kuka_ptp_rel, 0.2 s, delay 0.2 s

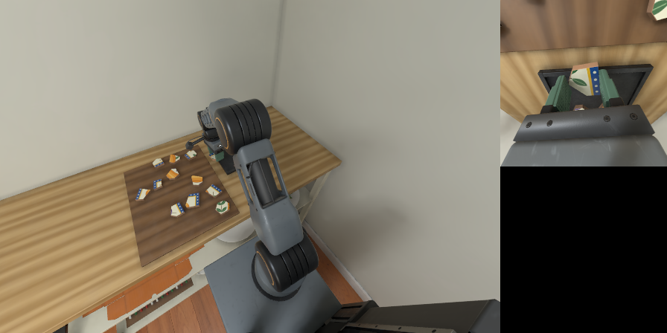R joints 3 37 88 0 55 79, 571 -25 66, 0 0 -100, 99 14 0, 48. Torso joints 462. Base. Camera 7 128 646, 56 -33 -76, -51 -86 0

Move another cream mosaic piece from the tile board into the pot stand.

PTP_REL {A1 3.17, A2 8.48, A3 -14.72, A4 0.09, A5 6.65, A6 -1.03}
GRIP(44.2)
